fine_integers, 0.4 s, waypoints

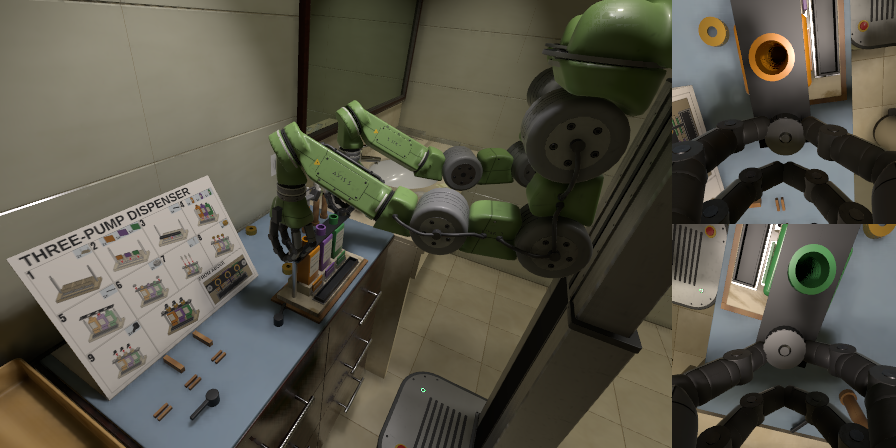R 515 -15 176, 0 0 -100, 95 32 0, 19, tips 18 -16 145, 18 19 145, -18 4 145, -18 -4 145. L 511 255 176, 0 0 -100, -99 16 0, 18, tips 19 17 145, 18 -16 146, -18 -5 145, -18 5 145. Base. Camera 150 773 650, 37 -77 -52, -87 -48 8
51470,-1514,17566,18326,25509,-52,1862,1827,-1578,14527,1842,1884,14510,-1842,417,14488,-1842,-438,14527,51116,25514,17646,20345,-23930,-10,1766,1888,1748,14546,1842,-1618,14554,-1842,-455,14522,-1842,467,14500,0,0,0

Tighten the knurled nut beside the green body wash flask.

51210,-1858,17670,21038,23334,34,0,1858,2232,11956,1842,-3376,10445,-1842,-4304,9683,-1842,4402,9602,51551,25308,17814,17686,-25979,-27,0,1810,-2148,11946,1842,3530,10437,-1842,4251,9764,-1842,-4306,9730,-5,-38,-20
